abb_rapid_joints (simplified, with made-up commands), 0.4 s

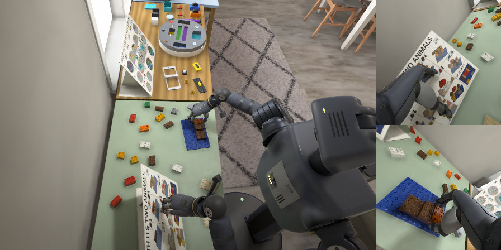R joints -43 14 57 116 63 -66 -35, 205 -519 49, 0 1 -100, 99 -10 0, 42, tips 16 15 124, 24 72 126, 7 73 125, -10 43 56, -22 42 51. L joints 42 10 -57 121 24 -99 37, 420 -60 202, 0 0 -100, -82 57 0, 96, tips 15 12 123, 21 -106 124, 4 -106 125, -13 -107 122, -28 -104 102. Torso joints 740. Base. Camera 533 179 1159, -20 -52 -83, -96 25 8
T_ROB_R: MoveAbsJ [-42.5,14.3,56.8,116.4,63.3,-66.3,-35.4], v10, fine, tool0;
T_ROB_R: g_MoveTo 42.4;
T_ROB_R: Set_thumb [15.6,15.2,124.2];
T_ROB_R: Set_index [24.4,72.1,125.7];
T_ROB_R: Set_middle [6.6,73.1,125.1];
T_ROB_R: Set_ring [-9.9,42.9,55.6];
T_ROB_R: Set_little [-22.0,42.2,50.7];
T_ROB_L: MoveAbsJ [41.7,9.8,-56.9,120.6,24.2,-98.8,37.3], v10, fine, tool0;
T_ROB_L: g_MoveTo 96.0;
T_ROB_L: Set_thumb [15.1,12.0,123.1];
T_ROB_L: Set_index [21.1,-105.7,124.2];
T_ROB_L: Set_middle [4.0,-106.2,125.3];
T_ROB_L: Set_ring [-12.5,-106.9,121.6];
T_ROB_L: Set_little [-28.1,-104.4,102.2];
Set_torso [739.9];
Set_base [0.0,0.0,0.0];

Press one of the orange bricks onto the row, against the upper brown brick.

T_ROB_R: MoveAbsJ [-42.0,13.9,55.6,114.7,62.8,-65.1,-36.8], v30, fine, tool0;
T_ROB_R: g_MoveTo 26.9;
T_ROB_R: Set_thumb [19.0,53.5,113.2];
T_ROB_R: Set_index [21.8,51.9,119.6];
T_ROB_R: Set_middle [5.1,55.8,119.0];
T_ROB_R: Set_ring [-9.9,42.9,56.6];
T_ROB_R: Set_little [-21.7,42.3,50.9];
T_ROB_L: MoveAbsJ [41.8,9.5,-57.0,120.3,24.2,-98.8,37.3], v10, fine, tool0;
